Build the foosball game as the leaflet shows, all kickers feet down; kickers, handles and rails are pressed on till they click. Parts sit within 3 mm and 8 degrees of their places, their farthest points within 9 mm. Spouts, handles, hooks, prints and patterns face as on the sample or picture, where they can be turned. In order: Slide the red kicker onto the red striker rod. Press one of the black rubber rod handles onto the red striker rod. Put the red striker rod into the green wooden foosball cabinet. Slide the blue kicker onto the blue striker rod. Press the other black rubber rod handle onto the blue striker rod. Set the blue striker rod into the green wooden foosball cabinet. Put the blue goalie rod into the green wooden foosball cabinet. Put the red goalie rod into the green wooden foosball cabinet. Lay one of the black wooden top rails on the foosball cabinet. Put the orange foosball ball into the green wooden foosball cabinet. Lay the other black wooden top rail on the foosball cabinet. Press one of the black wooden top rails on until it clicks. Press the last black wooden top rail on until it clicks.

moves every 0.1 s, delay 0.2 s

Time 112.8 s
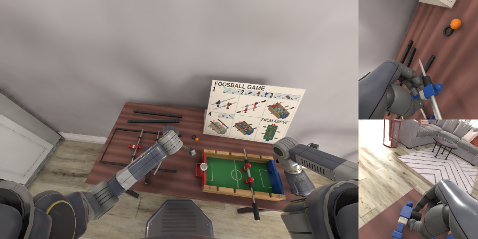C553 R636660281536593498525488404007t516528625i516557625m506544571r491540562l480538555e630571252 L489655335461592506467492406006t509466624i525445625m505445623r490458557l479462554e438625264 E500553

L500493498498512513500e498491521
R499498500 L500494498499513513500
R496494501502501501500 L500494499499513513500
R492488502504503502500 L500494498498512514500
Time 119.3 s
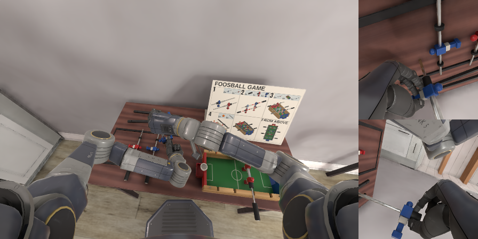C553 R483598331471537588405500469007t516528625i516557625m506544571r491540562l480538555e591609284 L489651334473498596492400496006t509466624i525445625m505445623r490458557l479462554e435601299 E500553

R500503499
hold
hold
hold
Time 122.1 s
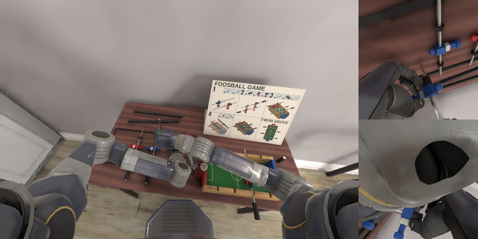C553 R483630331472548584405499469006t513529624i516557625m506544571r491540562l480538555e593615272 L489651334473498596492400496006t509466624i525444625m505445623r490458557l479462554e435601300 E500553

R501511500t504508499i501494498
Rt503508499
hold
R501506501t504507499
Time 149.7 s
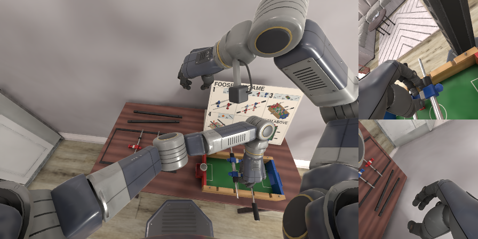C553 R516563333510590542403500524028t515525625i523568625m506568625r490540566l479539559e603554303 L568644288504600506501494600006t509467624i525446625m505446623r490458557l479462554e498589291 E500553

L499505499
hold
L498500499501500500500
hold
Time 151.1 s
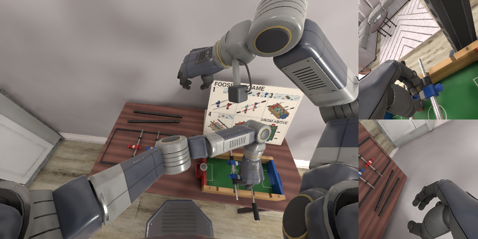C553 R516563333510590542403500524028t515525625i523568625m506569625r490540566l479539559e603554303 L569649287504600504501496600006t509467624i525446625m505446623r490458557l479462554e500589288 E500553

L499509499501500500500
L499507499
L499506499
L499504499
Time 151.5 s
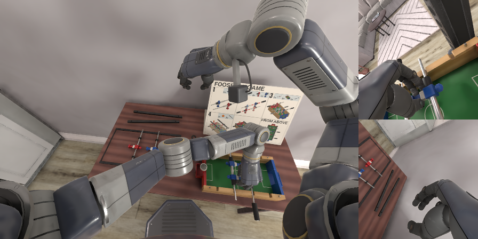C553 R516563333510590542403500524028t515525625i523568625m506568625r490540566l479539559e603554303 L569653287503600505501495600006t509467624i525446625m505446623r490458557l479462554e501589287 E500553

hold
hold
hold
Lt507480493i498508496m500506497l500500501
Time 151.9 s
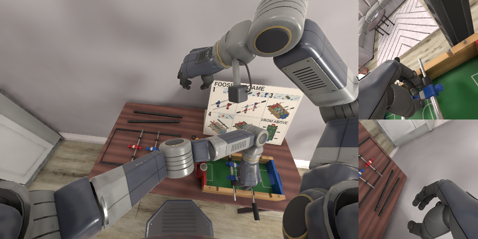C553 R516563333510590542403500524028t515525625i523568625m506568625r490540566l479539559e603554303 L569655287503600505501495600006t509467624i525446625m505446623r490458557l479462554e502589286 E500553

Lt499500500i500501500m500501500l500500501
Lt500501500i500498500m500498500l501500500
L499500499t500502500i500497500m499497500l501500500
Lt501502499i501495500m499495500
Lt503507499i501490500m500490501r500501502l500500501
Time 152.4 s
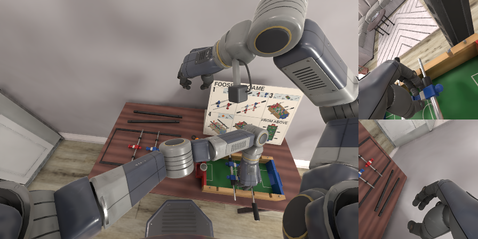C553 R516563333510590542403500524028t515525625i523568625m506569625r490540566l479539559e603554303 L569655287503600505501495600009t508470625i524445625m505446623r490458557l479462554e502589286 E500553

Lt506508500i501486501m501484503l500500503
Lt505504500i500486500m501483503r500501506
Li499489500m502486502r500501504
Lt502498501m501490502l500500501
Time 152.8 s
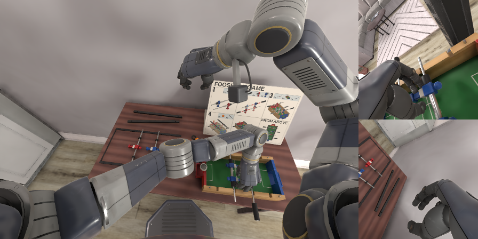C553 R516563333510590542403500524028t515525625i523568625m506568625r490540566l479539559e603554303 L569655287503600505501495600024t511475624i524436625m505437623r490459558l479462555e502589286 E500553

L498498498i499499500m501494501r500500502l500500501
Lt501499500i500505500m501497501
L498497498i500506501m501499501r500500502l500499501
L499494498m501501501r500500502
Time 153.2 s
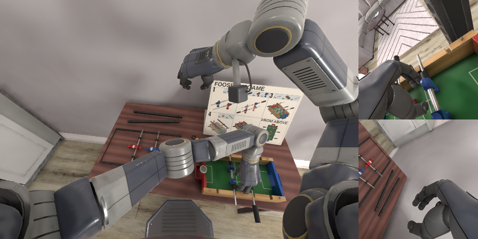C553 R516563333510590542403500524028t515525625i523568625m506569625r490540566l479539559e603554303 L569655287503600505501495600035t514475625i523426625m507424626r490460562l479462557e502589286 E500553

L499494499m500502500l500499501
Lm499507499r500500502
Lm499507499
hold
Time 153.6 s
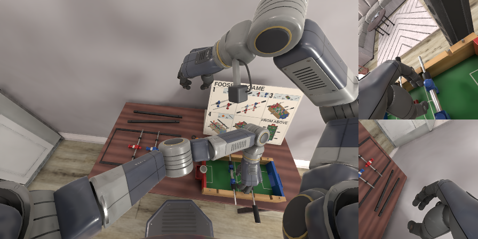C553 R516563333510590542403500524028t515525625i523568625m506569625r490540566l479539559e603554303 L569653287503600505501495600032t515475624i523431626m508424627r490460565l478461559e501590287 E500553

hold
hold
hold
hold
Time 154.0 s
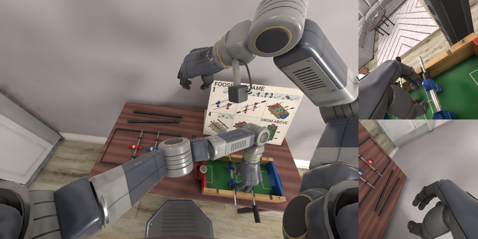C553 R516563333510590542403500524028t515525625i523568625m506568625r490540566l479539559e603554303 L569653287503600505501495600028t515475624i523432626m507431625r491460566l478461559e501589287 E500553

hold
hold
hold
hold
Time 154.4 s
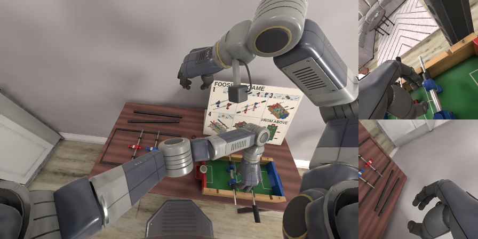C553 R516563333510590542403500524028t515525625i523568625m506568625r490540566l479539559e603554303 L569653287503600505501495600028t515475624i523432626m507431625r491460566l478461559e501589287 E500553

hold
hold
L499497499
L499494498
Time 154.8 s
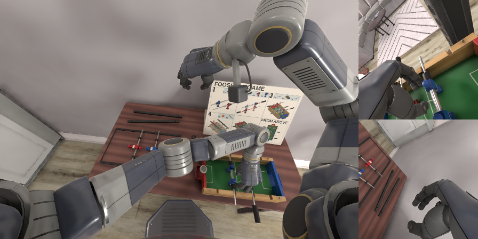C553 R516563333510590542403500524028t515525625i523568625m506569625r490540566l479539559e603554303 L569653287503600505501495600028t515475624i523432626m507431625r491460566l478461559e501589287 E500553

L498488498
L498484498
L498482499500497500500
L498481499500494500500e490501510
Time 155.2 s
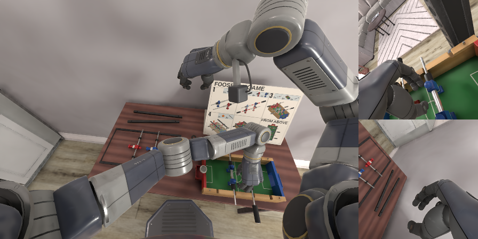C553 R516563333510590542403500524028t515525625i523568625m506568625r490540566l479539559e603554303 L569651287503600505501495600028t515475624i523432626m507431625r491460566l478461559e500590288 E500553

L497486498499490500500e486505511
L496491498499486500500
L496495498499484500500
L497497499499482499500
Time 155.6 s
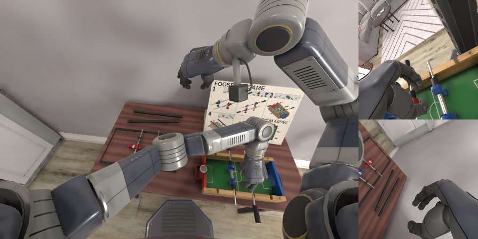C553 R516562333510590542403500524028t515525625i523568625m506569625r490540566l479539559e603553303 L569643287503600505492495600028t515475624i523432626m507431625r491460566l478461559e496590292 E500553

L497498499499481500500
L496498498500482500500
L496498498500482500500
L497499498499481499500
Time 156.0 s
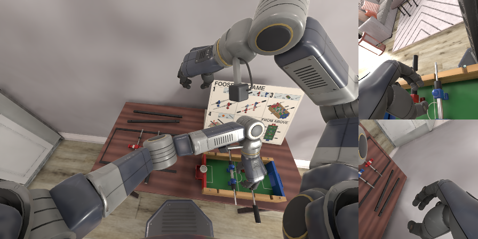C553 R516562333510590542403500524028t515525625i523568625m506568625r490540566l479539559e603553303 L568641286501600504465496594028t515475624i523432626m507431625r491460566l478461559e488597293 E500553

L497499499499481499500
L496498499499482500500
L496498498499482500500
L497498498499481500500
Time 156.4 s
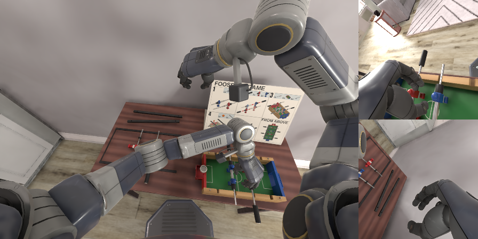C553 R516562333510590542403500524028t515525625i523568625m506568625r490540566l479539559e603553303 L567641286501600504440498580028t515475624i523432626m507431625r491460566l478461559e480603292 E500553

L497499498500481500500
L496499498500482500500
L496498498499482499500e487508495
L497498499499482499500
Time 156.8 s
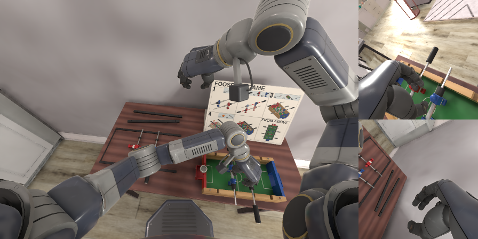C553 R516562333510590542403500524028t515525625i523568625m506568625r490540566l479539559e603553303 L566640286500600503420498560028t515475624i523432626m507431625r491460566l478461559e474609290 E500553

L496499499499482500500
L496499498499482500500
L497501498500483500500
L497503498500485500500
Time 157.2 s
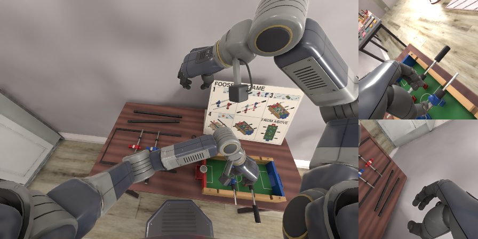C553 R516563333510590542403500524028t515525625i523568625m506568625r490540566l479539559e603553303 L564640286500600501406500535028t515475624i523432626m507431625r491460566l478461559e469613287 E500553

L497506498500489500500
L498508499500492500500
L499508500
L499507499500499500500
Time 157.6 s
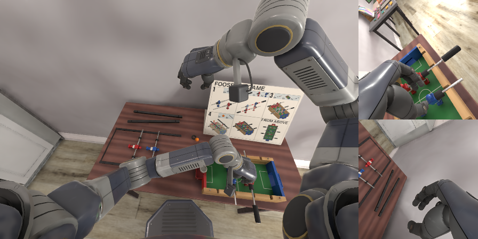C553 R516563333510590542403500524028t515525625i523568625m506569625r490540566l479539559e603553303 L563642285500600500401500514028t515475624i523432626m507431625r491460566l478461559e466617283 E500553

L499504499
hold
hold
L499502499
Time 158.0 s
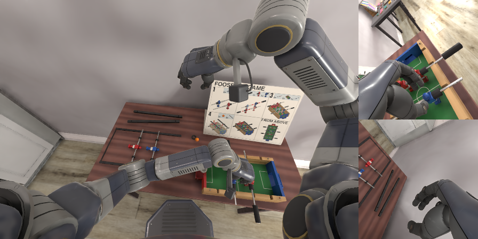C553 R516563333510590542403500524028t515525625i523568625m506568625r490540566l479539559e603553303 L563645285500600500400500510028t515475624i523432626m507431625r491460566l478461559e465618281 E500553

L499506499
L499510499
L499513499
L499515499
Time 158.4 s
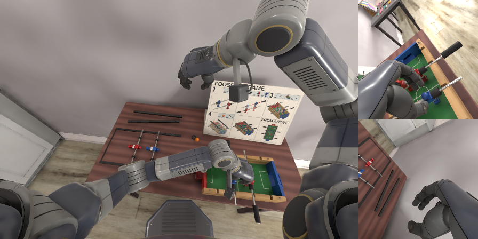C553 R516563333510590542403500524028t515525625i523568625m506569625r490540566l479539559e603553303 L563647285500600500400500510028t515475624i523432626m507431625r491460566l478461559e465618280 E500553

L499514499
L499511499
L499507499
L499503499
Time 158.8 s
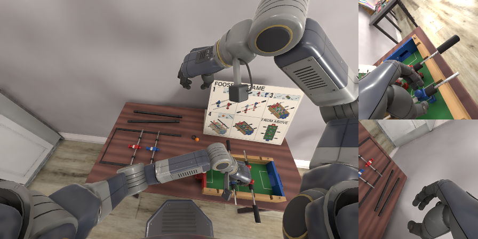C553 R516563333510590542403500524028t515525625i523568625m506569625r490540566l479539559e603553303 L563653285500600500400500510028t515475624i523432626m507431625r491460566l478461559e464620278 E500553

hold
hold
Lt500498501i500506500m500505500
Lt500497501
Lt500496500i500507499m500506499
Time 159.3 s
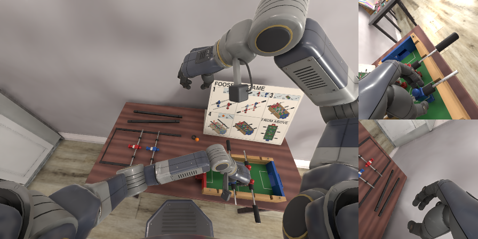C553 R516563333510590542403500524028t515525625i523568625m506569625r490540566l479539559e603553303 L563654285500600500400500510028t515475624i523432626m507431625r491460566l478461559e463620278 E500553

L500500499t500494500i500507500m500506500
Lt500494500i500502500m500505500
Lt500495500m500505500
Lt500496499i500503499m500501499
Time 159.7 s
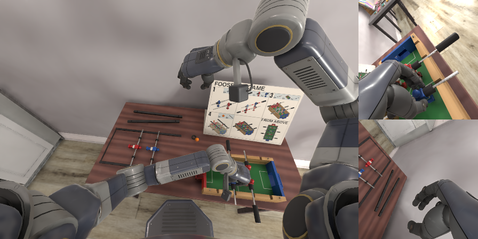C553 R516563333510590542403500524028t515525625i523568625m506569625r490540566l479539559e603553303 L564655285500600500400500510017t515470625i524439626m507438625r491460566l478461559e463620278 E500553

Lt501492497i499506498m499503498r500500498l501500499
Lt501488496i499508497m499505497r500500497l501500497
hold
Lt501488497i499508498m500506498r500500497
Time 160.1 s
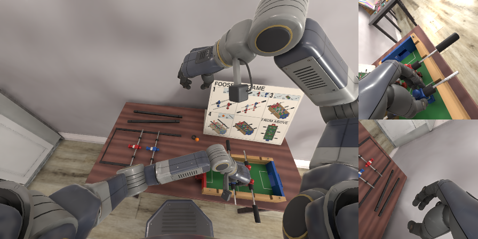C553 R516563333510590542403500524028t515525625i523568625m506569625r490540566l479539559e603553303 L564655285500600500400500510015t515469625i524439626m506439625r491460565l479461559e464620278 E500553

Lr500500497l500500498
Ll501499498
Lr499500497l501499498
Ll500499498
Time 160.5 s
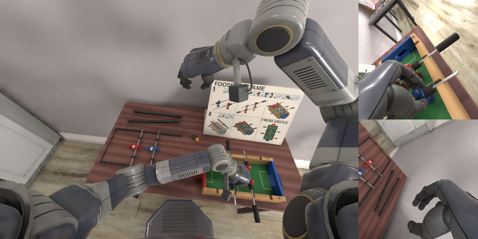C553 R516563333510590542403500524028t515525625i523568625m506569625r490540566l479539559e603553303 L564655285500600500400500510014t515469625i524440626m506440625r491460561l479461555e463620278 E500553

Lr500499497l500500498
hold
Lr500499498l500499498
L499499500
L499499501
L500499502t501487496r500499499l500499499
L500499503
